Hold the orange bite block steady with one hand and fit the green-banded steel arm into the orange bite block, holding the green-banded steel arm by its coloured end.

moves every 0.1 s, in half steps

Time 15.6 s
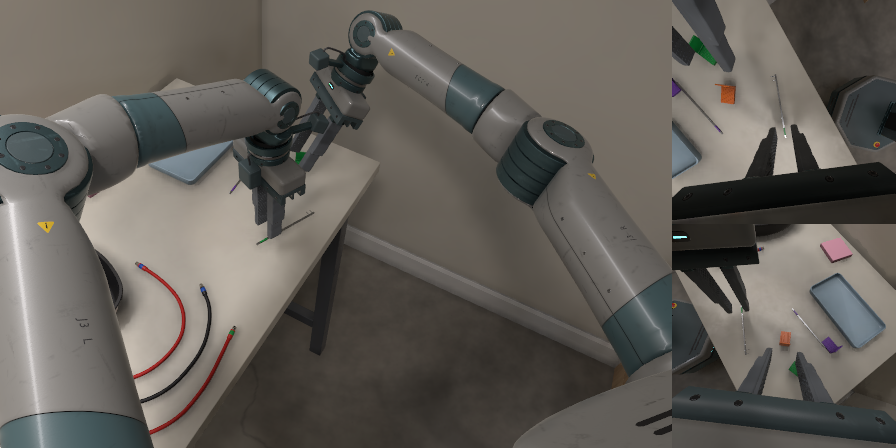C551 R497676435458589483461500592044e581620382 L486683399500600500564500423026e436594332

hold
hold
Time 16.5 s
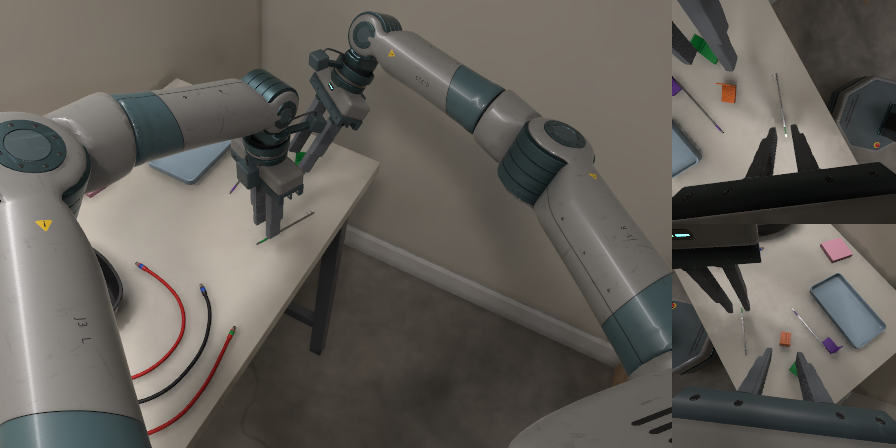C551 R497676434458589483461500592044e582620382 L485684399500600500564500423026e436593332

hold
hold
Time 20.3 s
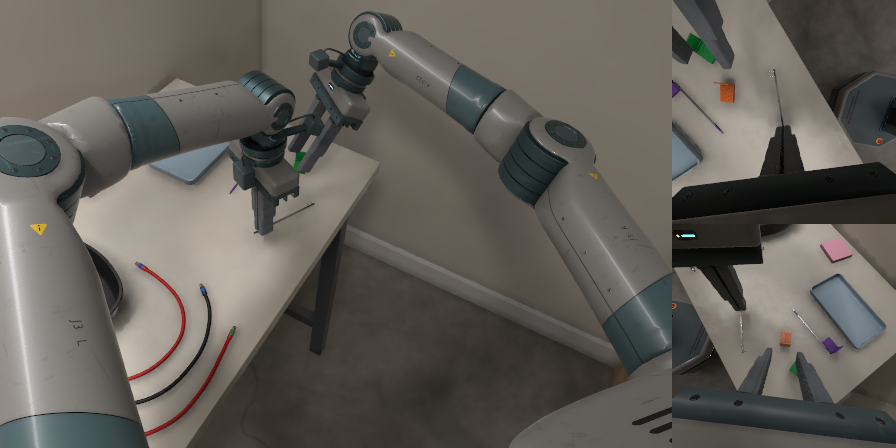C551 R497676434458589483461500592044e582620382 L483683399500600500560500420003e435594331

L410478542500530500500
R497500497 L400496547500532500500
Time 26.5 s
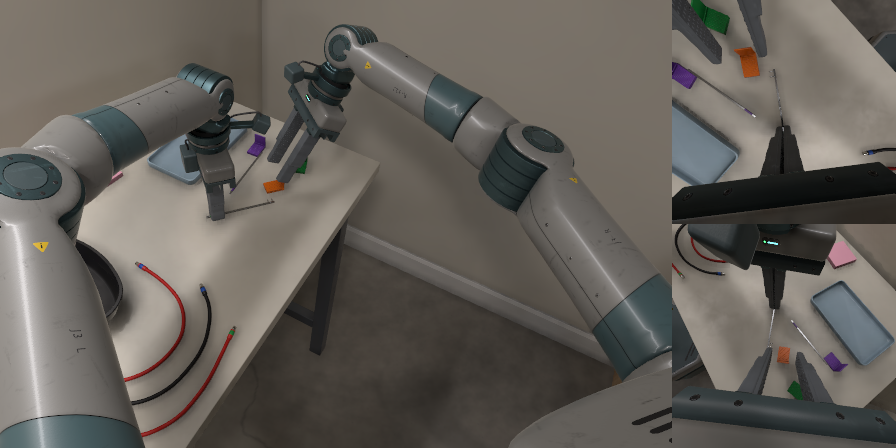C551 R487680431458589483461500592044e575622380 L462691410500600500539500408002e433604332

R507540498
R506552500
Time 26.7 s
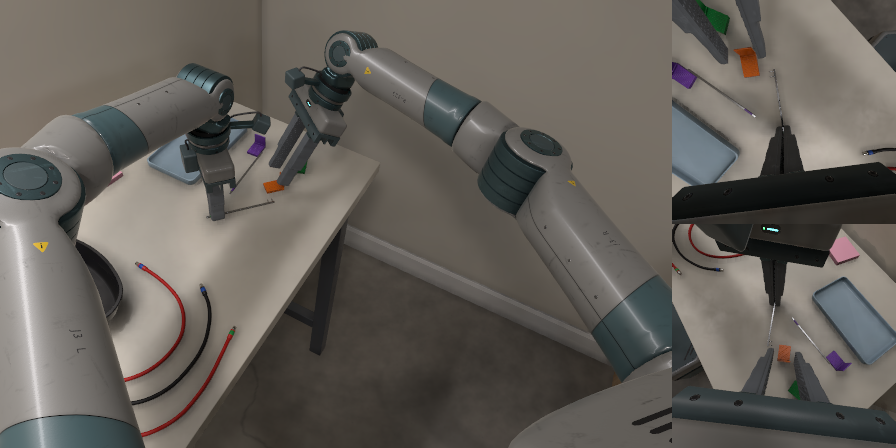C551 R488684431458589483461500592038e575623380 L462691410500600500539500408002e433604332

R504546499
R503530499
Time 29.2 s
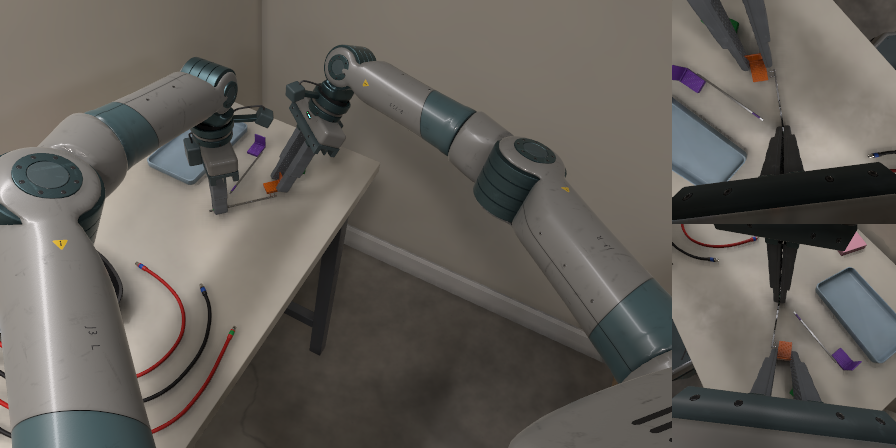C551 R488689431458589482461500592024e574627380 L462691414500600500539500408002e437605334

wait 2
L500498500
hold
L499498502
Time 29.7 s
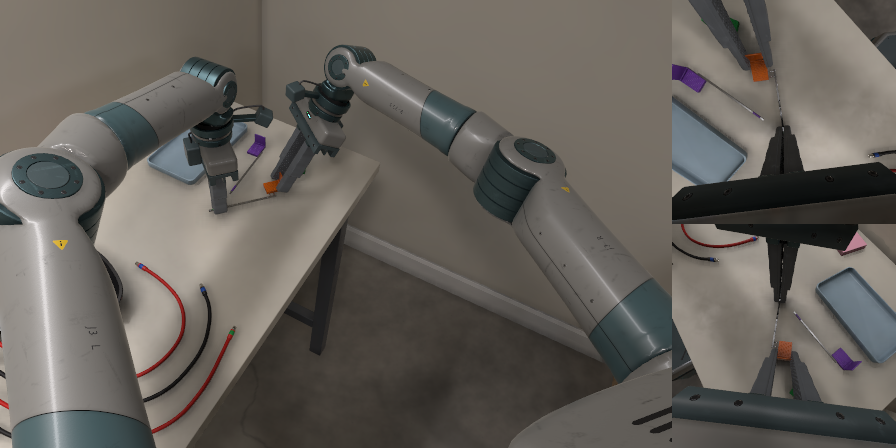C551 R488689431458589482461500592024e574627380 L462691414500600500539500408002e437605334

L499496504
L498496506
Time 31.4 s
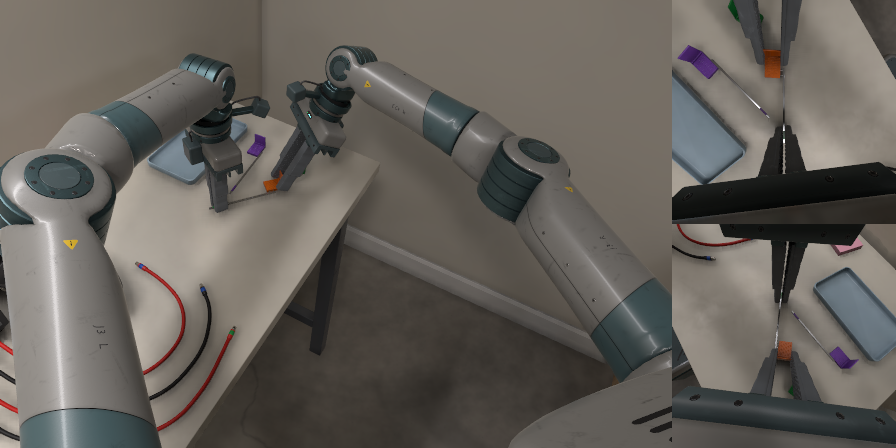C551 R488689432457589484462498593024e576627380 L462690415501600498557498418005e439606335

R505500485 L495496507503440503500
L495496507504440501500
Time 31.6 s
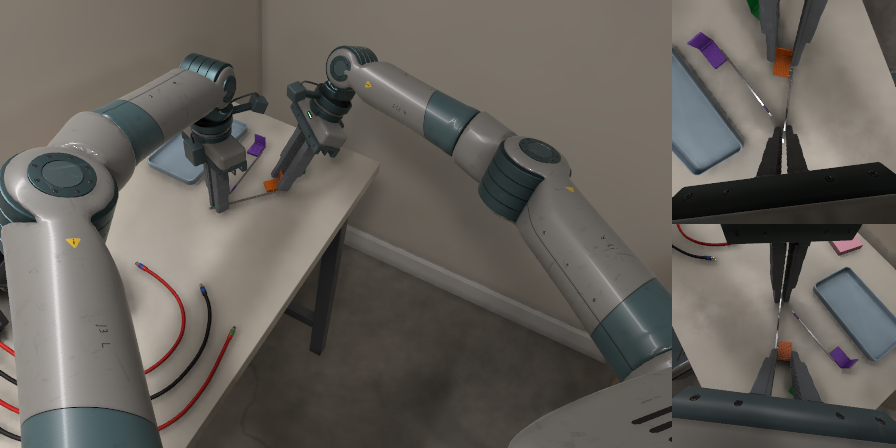C551 R488689432457589485463498593024e576627380 L462690415501600498567498426009e439606335

R504500484 L495496509504442501500
L495494513504448501500
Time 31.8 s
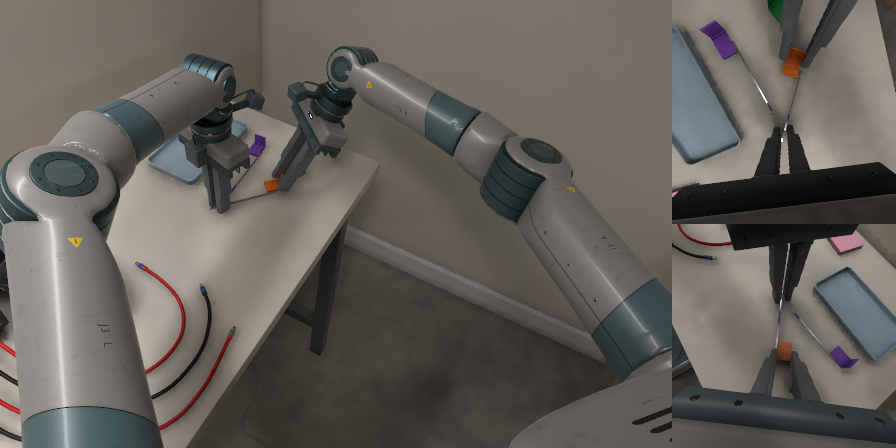C551 R488689432457589485462498593024e577627380 L462691415501600498576498435013e439606335

L494494517504456501500
L493494519506466502500
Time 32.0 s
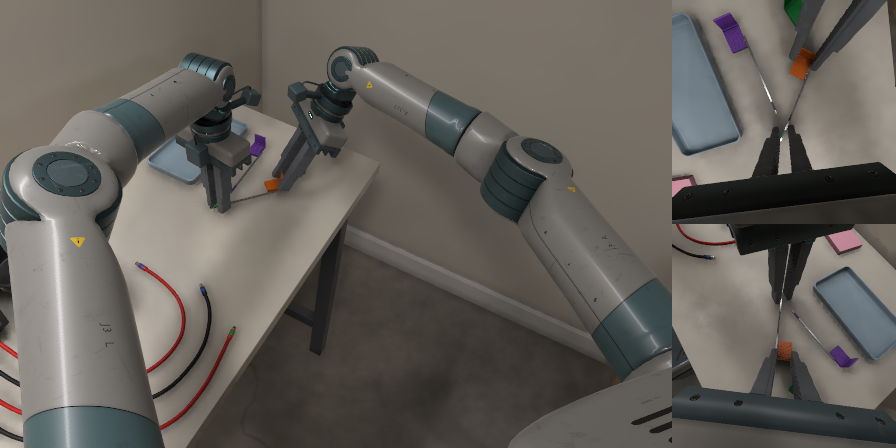C551 R489689432457589485463498593024e577627380 L462691416501600498582498443016e440606336

L493494521506474502500
R500500481 L492494523
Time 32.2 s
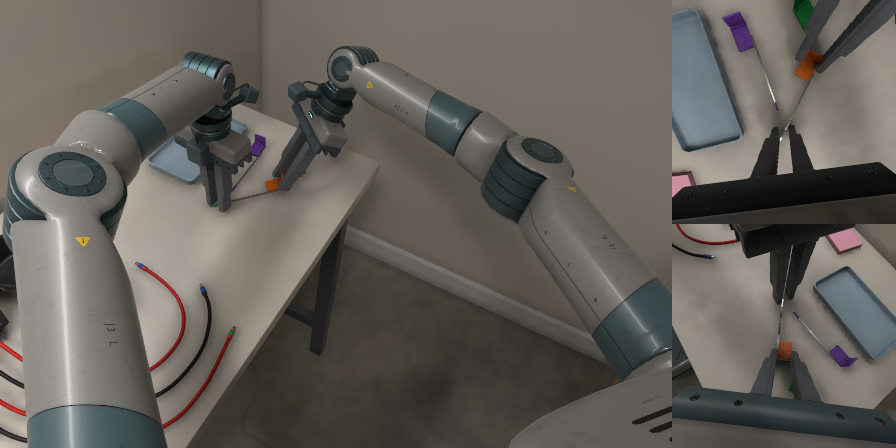C551 R489689432458589485463498593024e577627380 L462691417501600498584498446017e441606336

L492494523
L493494521
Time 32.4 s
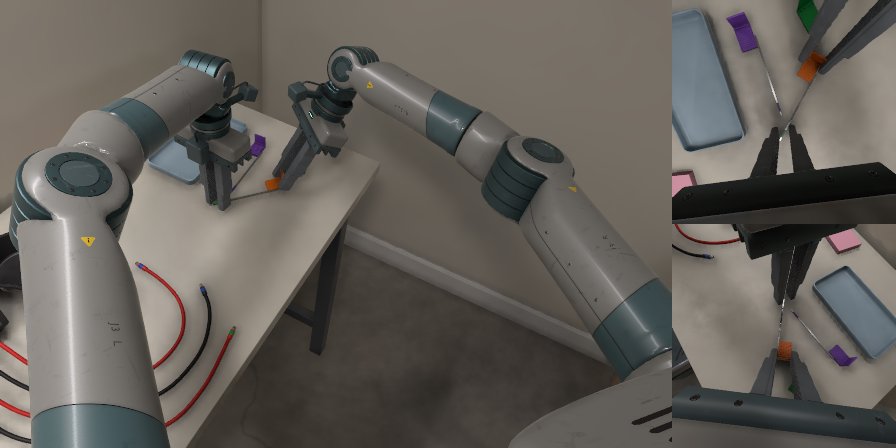C551 R489689432457589486463497593024e577627380 L461691418501600497585498447019e442607337

hold
L495494515
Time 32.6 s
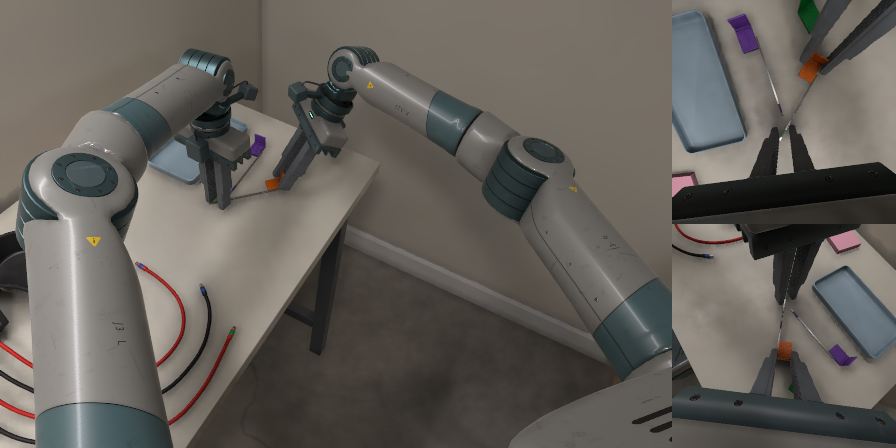C551 R489689432457589486464497593024e578627380 L461691418501600497584498446019e443607337

hold
hold
hold
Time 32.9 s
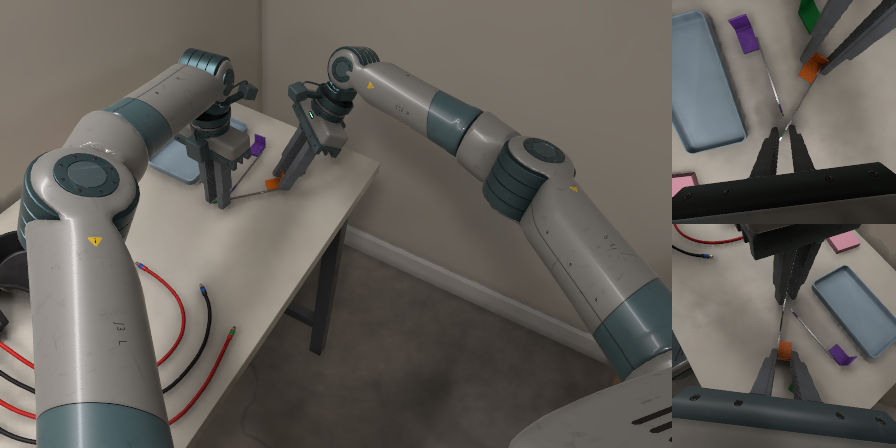C551 R489689432457589486464497593024e578627380 L461691418501600497584498446019e444608337

R499500478 L497494508506498502500
L497494503506512500500
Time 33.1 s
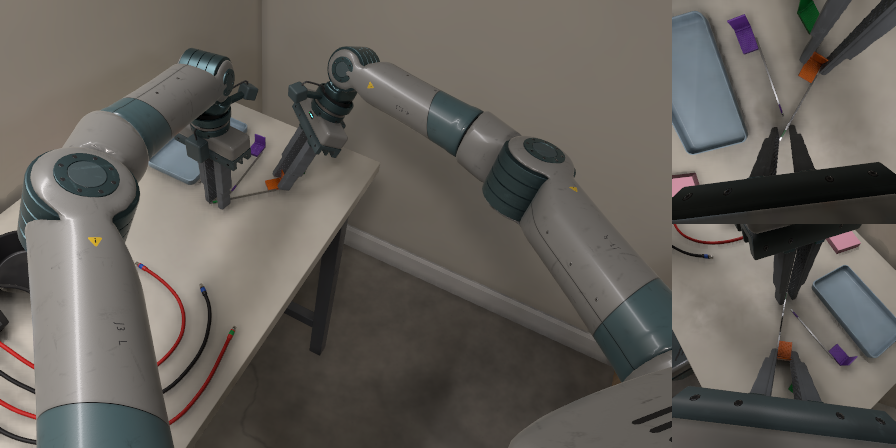C551 R489689432457589486464497593024e578627380 L461691418500600497583498445019e444608337

R499500480 L497496501506526500500e497498497
L498496499506536500500
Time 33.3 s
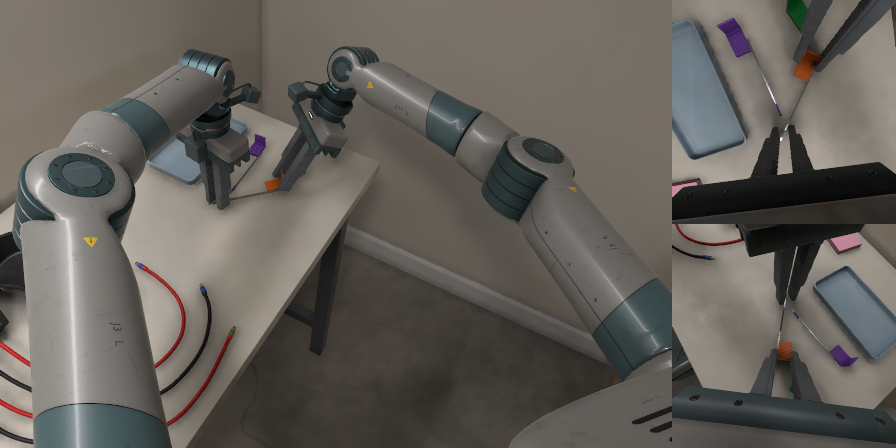C551 R489689432457589485463498593024e577627380 L461691418500600498577498437016e443607337

L498496499506540500500
R500498487 L498496499504542499500
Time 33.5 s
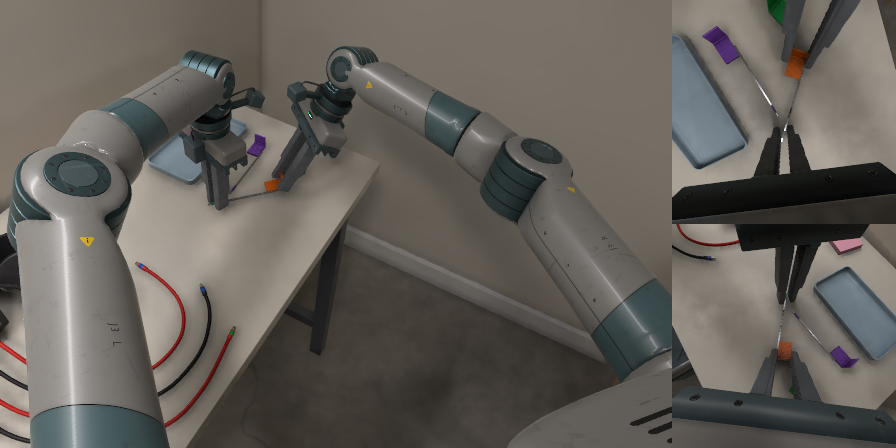C551 R488689432458589485463498593024e577627380 L461691417500600498568499427011e442607337

L498496499504542499500
L498496499504542501500
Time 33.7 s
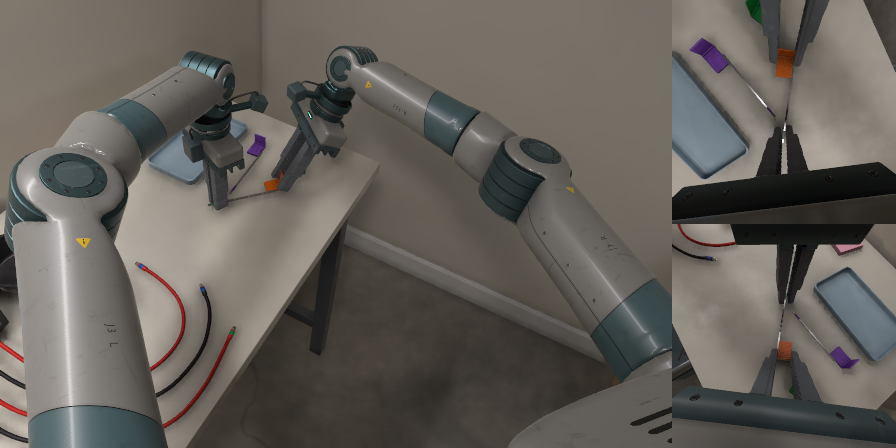C551 R488689432458589484462498593024e576627380 L461691417500600499558499418007e441607336

R501500492 L498496495504542501500
L498496493502540501500
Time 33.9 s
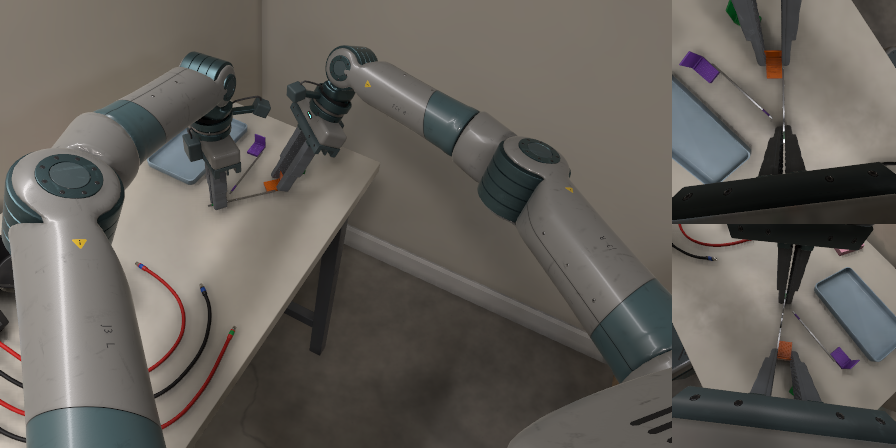C551 R488689432458589484462499592024e576627380 L461691417500600499546499411003e440607336

L499496491502530501500
L498496493502518501500
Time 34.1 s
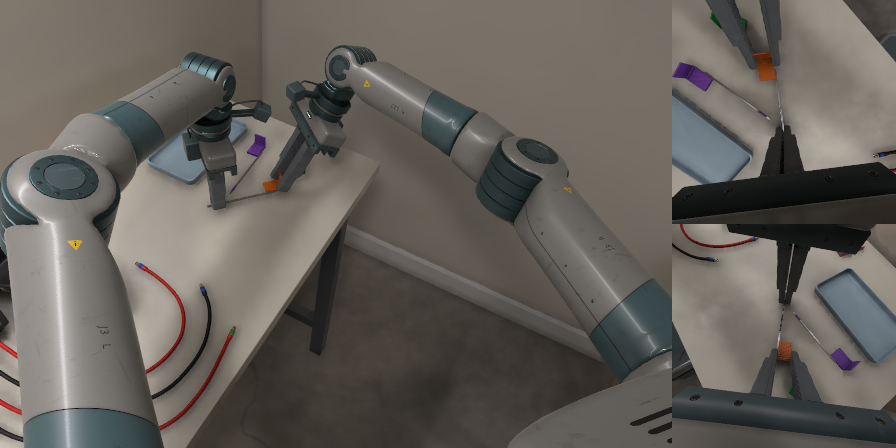C551 R488689431458589483461499592024e575627380 L461690416500600499538499408002e440607336

L500498494502508501500
hold
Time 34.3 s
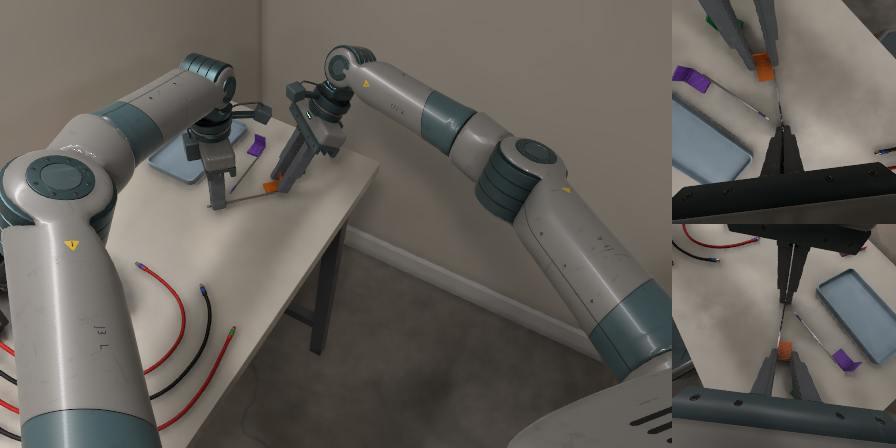C551 R488689431458589482461500592024e575627380 L461691416499600500537500407002e439607335

hold
hold
L499498496501498498500
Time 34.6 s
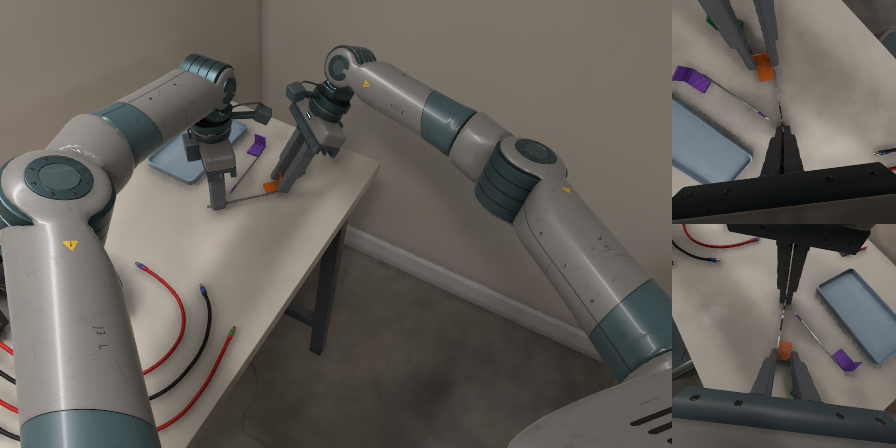C551 R488689431458589482461500592024e575627380 L461691416499600500537500407002e439607335

L499498497501496498500
L499498497500494500500
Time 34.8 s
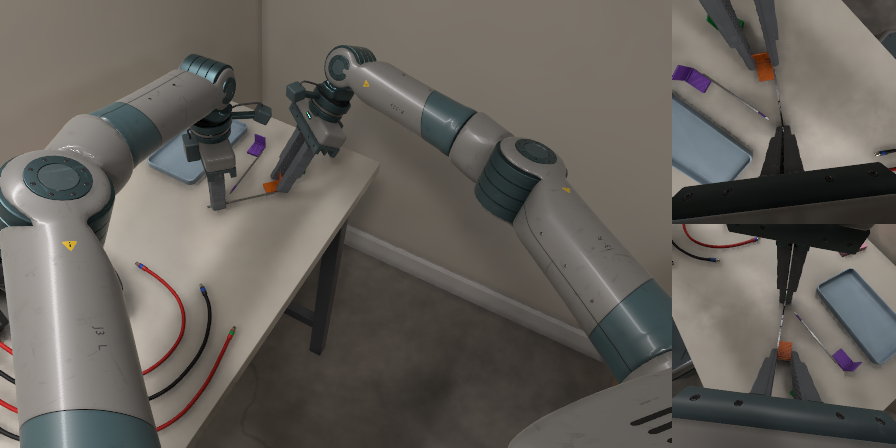C551 R488689431458589482461500592024e575627380 L461691416500600500537500407002e438607335

R503498499501500498518 L499498497500496500520
hold
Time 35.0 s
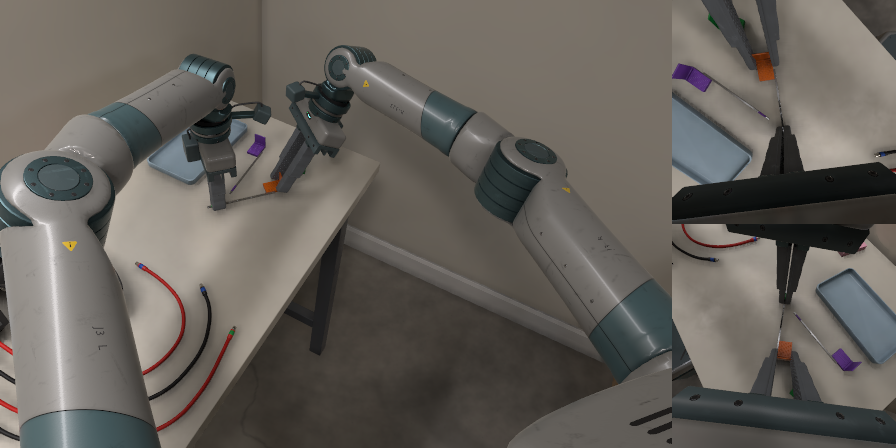C551 R488689431458589482461500592036e575627380 L461691416500600500538500408013e439607335

R501496496500500500500 L501498498
R501496496
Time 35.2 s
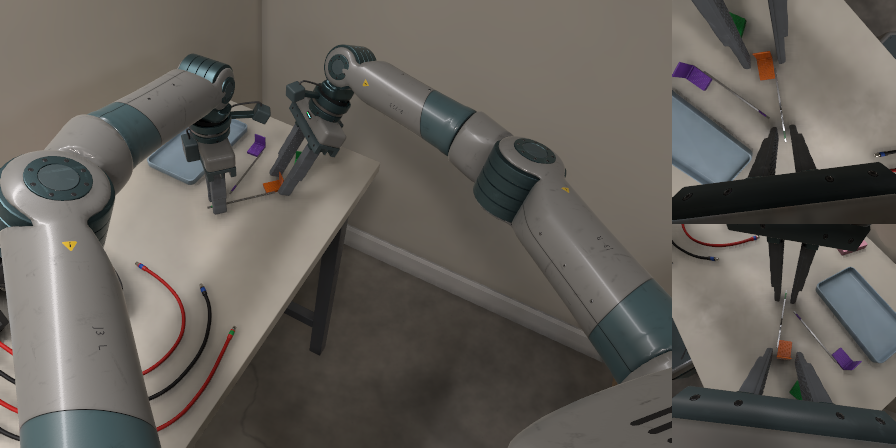C551 R488689431459589482461500592042e574627380 L461691416500600500539500408022e438607335

R501496496 L501496498
R503490497 L501490498
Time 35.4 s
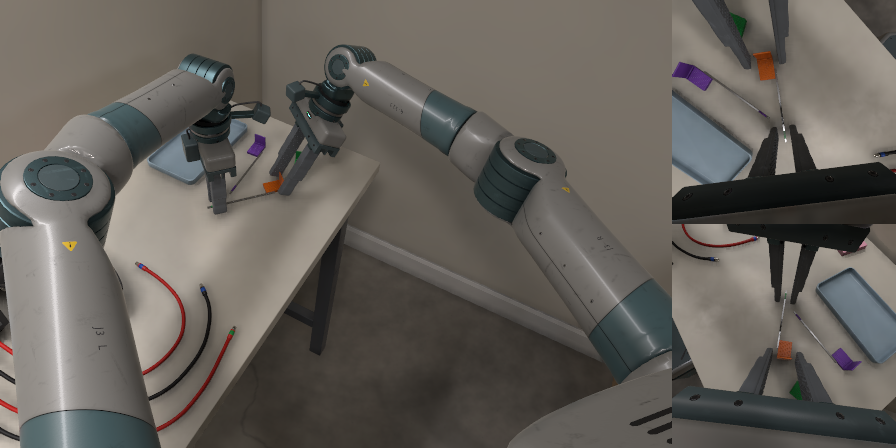C551 R488689431458589482461500592042e575627380 L461691416500600500539500408022e438607335

R505480498500500500503 L499478497500500500504e509492503
R509452499 L496452494e506476502
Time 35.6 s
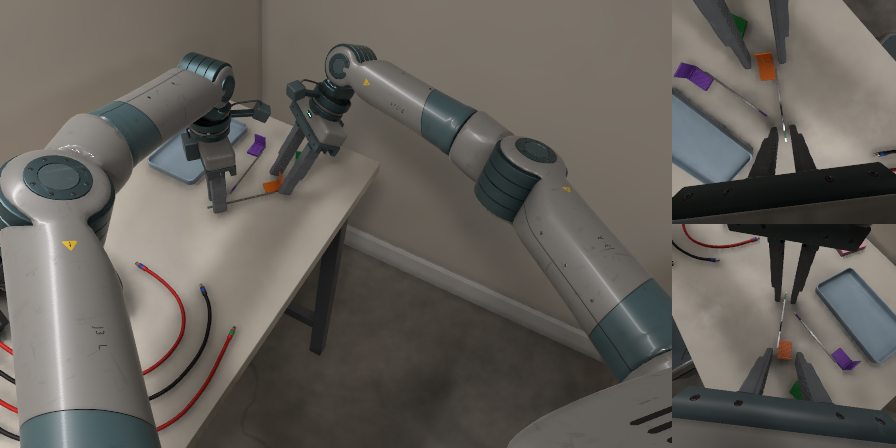C551 R488688431458589482461500592045e575626380 L461690416500600500539500408022e438606335

R516426502500500500503 L492426493500500500507e501462496
R525402507 L484402490e495450490
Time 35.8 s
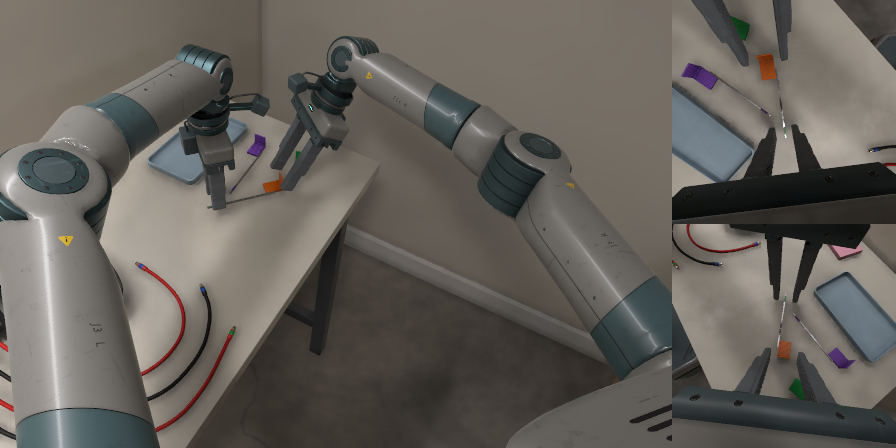C551 R489684432458589482461500592048e576624380 L460685416500600500539500408029e438603334

R533390510 L477392487
R535396510 L476396485
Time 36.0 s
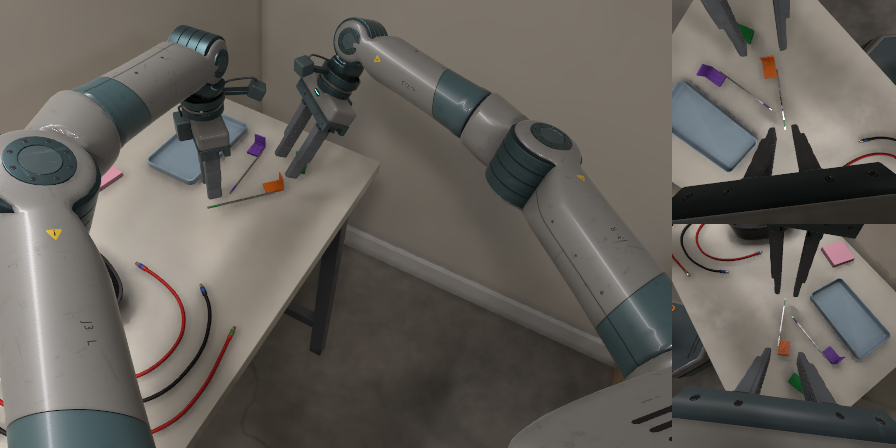C551 R491676432458589482461500592048e578619381 L459677416500600500539500408029e437598333

R535410510 L478412486
R525436507 L483436489
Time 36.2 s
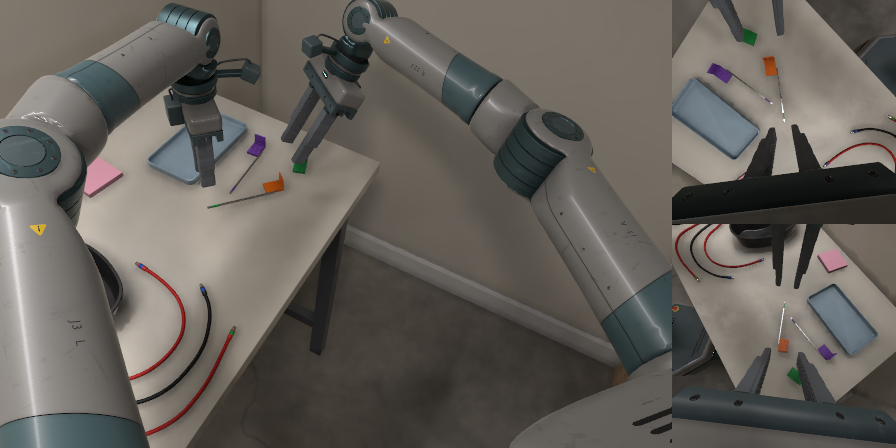C551 R494668434458589482461500592048e579615381 L457669414500600500539500408029e435594332

R518460502500500500503 L488460493
L495480496
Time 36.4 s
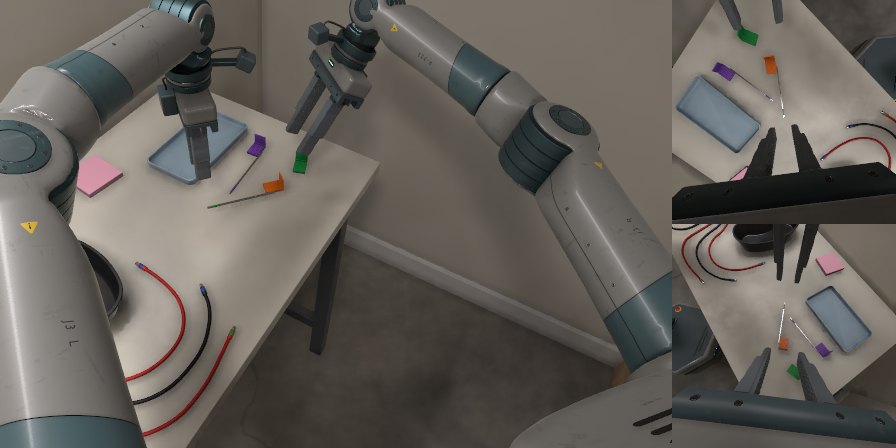C551 R496664434458589482461500592051e580613382 L456665414500600500539500408029e435592331

hold
L501494496
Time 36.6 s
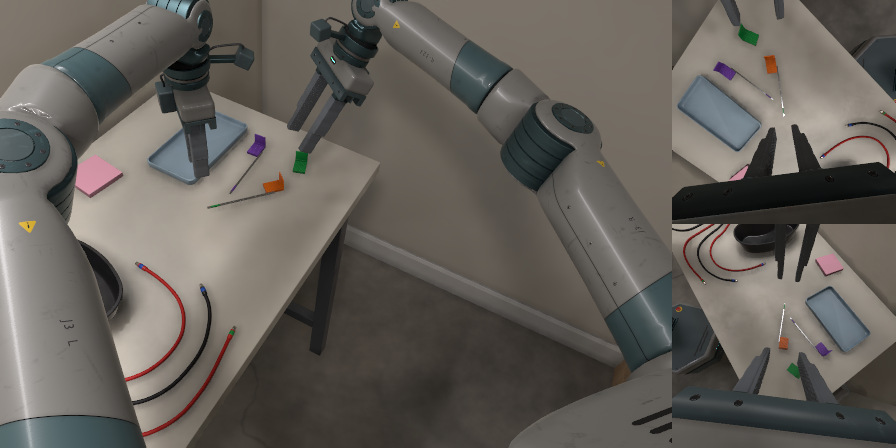C551 R496663434458589482461500592051e580613382 L455665414500600500539500408029e435592331

L501496496
hold
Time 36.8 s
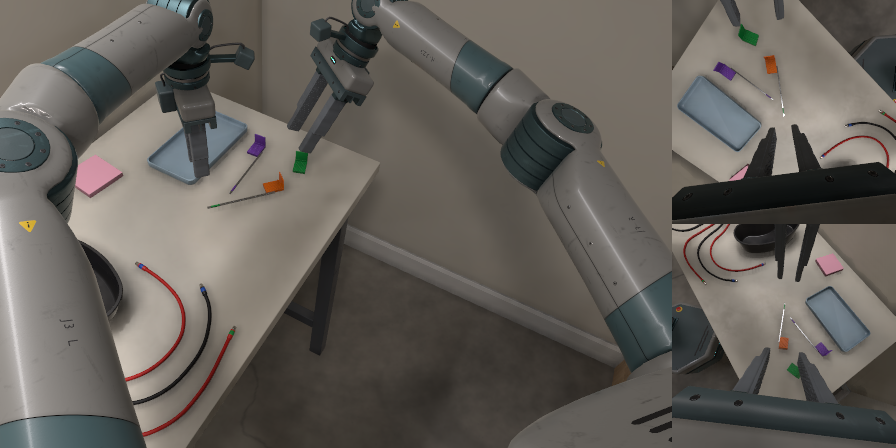C551 R496663434458589482461500592051e580612382 L455664414500600500539500408029e435592331

hold
hold
